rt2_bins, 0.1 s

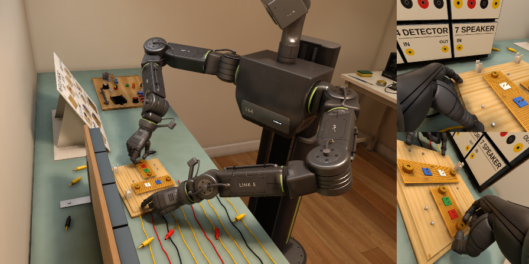R 461 -253 25, 0 -1 -100, 98 21 -1, 12, tips 14 23 90, 15 56 91, 5 37 62, -8 34 55, -18 32 50. L 552 -56 25, -19 -62 -76, -95 30 -1, 57, tips 13 11 103, 13 -81 105, 5 -36 62, -9 -33 56, -18 -33 51. Base. Camera 1036 514 679, -65 -58 -48, -69 72 8

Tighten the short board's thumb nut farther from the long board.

0 128 128 128 128 128 128 234 128 130 128 128 126 128 128 128 128 128 128 128 128 128 128 128 128 128 128 128 128 85 128 128 128 128 128 128 128 128 128 128 128 128 128 128 128 128 128 128
